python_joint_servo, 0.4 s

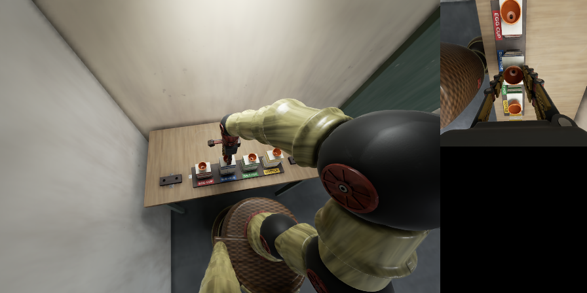R joints -26 -13 36 116 0 40 104, 370 171 1022, 0 0 -100, 98 22 0, 45. Torso joints 249. Camera 41 197 1723, 49 2 -87, 5 -100 0
arm.servo_j([-0.462, -0.222, 0.622, 2.033, 0.007, 0.704, 1.806])
arm.gripper.move(0.045)
torso.move(0.249)

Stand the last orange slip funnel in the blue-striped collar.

arm.servo_j([-0.456, -0.223, 0.622, 2.034, 0.019, 0.703, 1.792])
arm.gripper.move(0.061)
